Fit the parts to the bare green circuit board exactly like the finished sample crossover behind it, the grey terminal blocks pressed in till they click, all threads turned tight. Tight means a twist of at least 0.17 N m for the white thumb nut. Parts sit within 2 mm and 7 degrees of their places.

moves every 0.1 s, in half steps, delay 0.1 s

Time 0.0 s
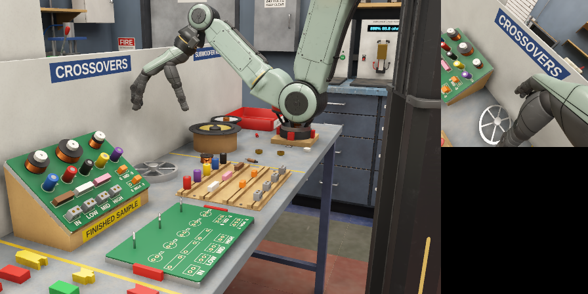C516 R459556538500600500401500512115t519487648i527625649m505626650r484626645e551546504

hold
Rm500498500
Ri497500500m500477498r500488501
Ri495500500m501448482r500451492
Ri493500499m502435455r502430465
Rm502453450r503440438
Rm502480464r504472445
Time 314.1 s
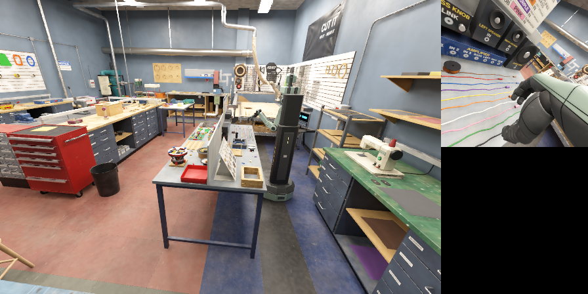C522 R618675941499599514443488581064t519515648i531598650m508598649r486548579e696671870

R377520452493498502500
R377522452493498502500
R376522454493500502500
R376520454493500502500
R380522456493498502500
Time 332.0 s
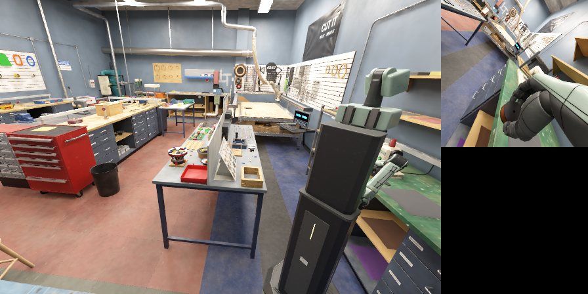C522 R787659524526595516528476593047t520523649i531589650m508590650r486552568e711671470

B460503434
B461503436
B462503438
B463503440
B465503444
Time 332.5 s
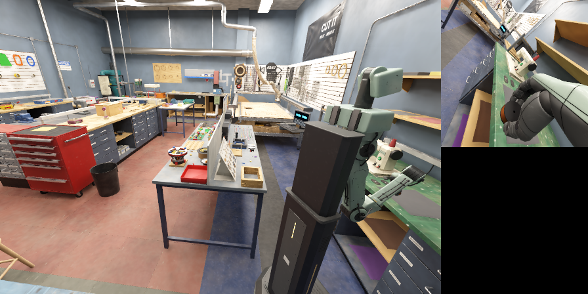C522 R782659482529595509551476583047t519523649i531589650m508590650r486552568e694671449

R499498502 B467502447
B469502450
B471502452
B473502456
B475502461
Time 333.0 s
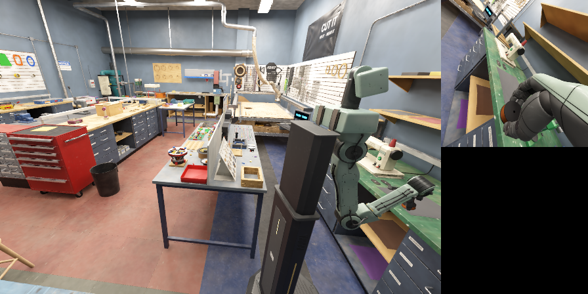C522 R770659450531595503567476571047t519523649i531589650m508590650r486552568e677671435

R499498502 B478502466
B481501471
R501500503 B484501476
B487501479
B489501482
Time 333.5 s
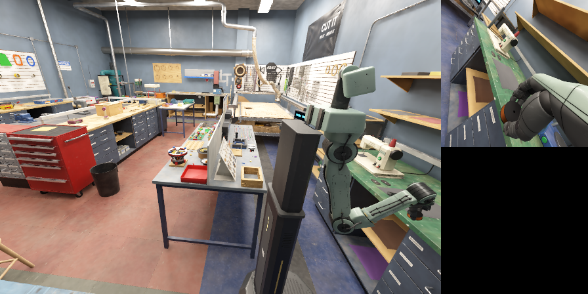C522 R760659432531595499575476562047t519523649i531589650m508590650r486552568e664671428

R499500502 B492501487
B495501492
hold
B498501497
B495501497
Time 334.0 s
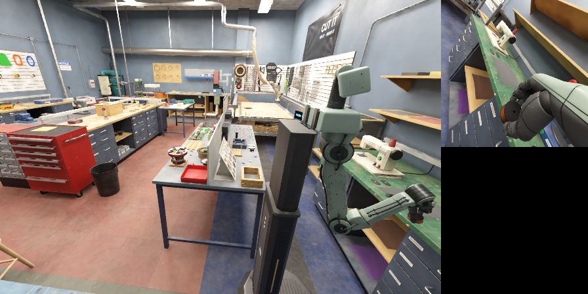C522 R756659428531595498577476560047t519523649i531589650m508590650r486552568e660671427

B491501498
R496496499 B487501501
B483501504
B480501505
B476500506
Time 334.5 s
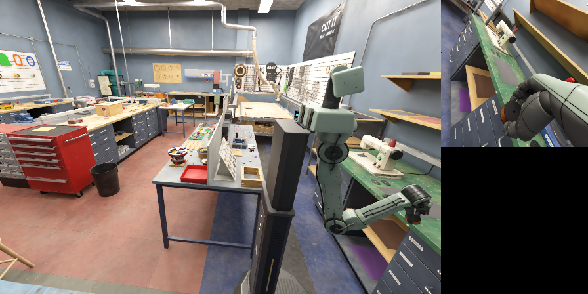C522 R749659426531595498578476558047t519523649i531589650m508590650r486552568e654671426

B473500508
B469500509
B466500509
B462499509
B459499509
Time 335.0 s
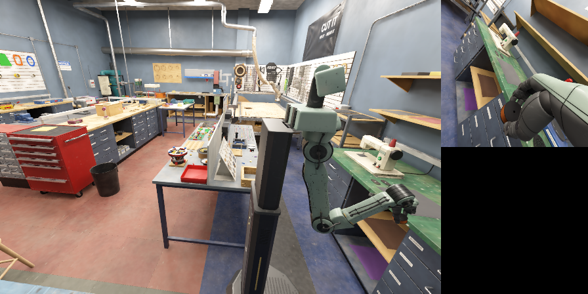C522 R733659427531595498578476558047t519523649i531589650m508590650r486552568e639671427

B456499507
B454499506
B451499506
B448498505
B446498504
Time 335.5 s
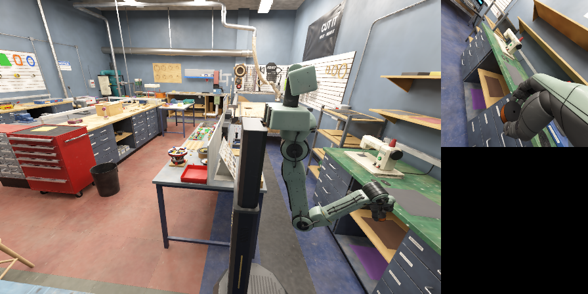C522 R707659430531595498577476559047t519523649i531589650m508590650r486552568e614671430

B444498502
B442499500
B440499499
B438499499
B437499499
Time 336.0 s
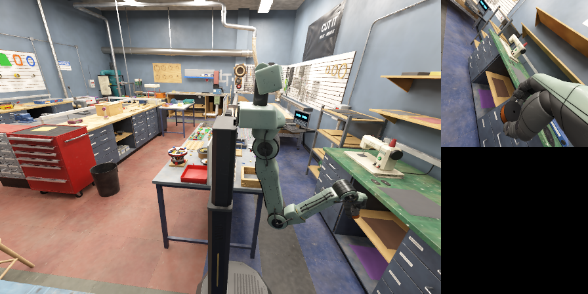C522 R676659433531595498577476559047t519523649i531589650m508590650r486552568e583671432

B436499498
B435499498
B434499498
B433499498
B433499497
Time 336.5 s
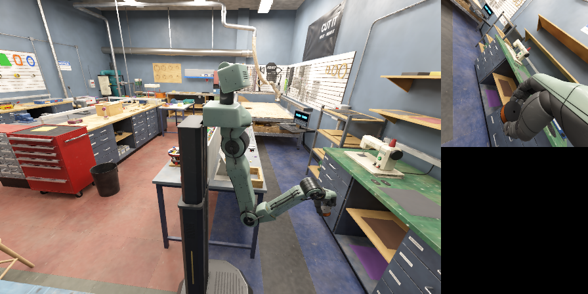C522 R640659436531595498577476559047t519523649i531589650m508590650r486552568e547671435

B433500497
B433500497
R500498500 B433500499
B434499500
B435499500
